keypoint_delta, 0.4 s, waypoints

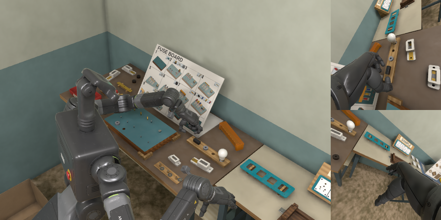R 194 1100 817, 0 100 0, 88 0 47, 96, tips 15 -12 123, 21 106 124, 4 106 125, -13 107 122, -28 104 102. L 132 1181 1318, -1 100 -1, -98 -1 17, 22, tips 17 -21 106, 17 -73 107, 6 -44 74, -10 -40 66, -22 -39 59. Base. Camera 1272, 1 62 79, 100 -1 0

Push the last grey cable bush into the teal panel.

R499500500500499501501499499t500500500i500500500m500500500r500500500l500500500 L574521473505500496497499507t500500500i500501501m500500500r500500500l500500500 B500500499
